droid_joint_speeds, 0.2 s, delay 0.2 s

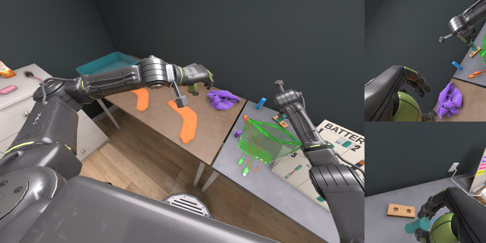R joints 53 29 -40 68 2 -91 94, 647 -388 128, 26 -8 -96, 26 -95 15, 17, tips 15 29 124, 24 60 125, 7 62 125, -10 42 57, -22 42 51. L joints 79 48 -71 124 47 -52 33, 501 52 315, 46 -18 -87, -57 70 -44, 34, tips 15 -22 124, 24 -71 125, 6 -71 125, -10 -40 66, -22 -39 59. Torso joints 456. Base. Camera 97 20 618, 59 17 -79, 27 -96 0

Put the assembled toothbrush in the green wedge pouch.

[0.16, 0.09, -0.12, 0.56, -0.05, -0.18, -0.10, 0.98, 0.000, 0.000, 0.000, 0.000, 0.000, 0.000, 0.000, 0.000, 0.000, 0.000, 0.006, -0.006, 0.000, 0.000, 0.000, 0.01, 0.00, 0.00, -0.01, 0.01, 0.00, 0.00, 0.65, 0.000, 0.000, 0.000, 0.000, 0.000, 0.000, 0.000, 0.000, 0.000, 0.000, 0.000, 0.000, 0.000, 0.000, 0.000, -0.003, 0.000, 0.000, 0.00]
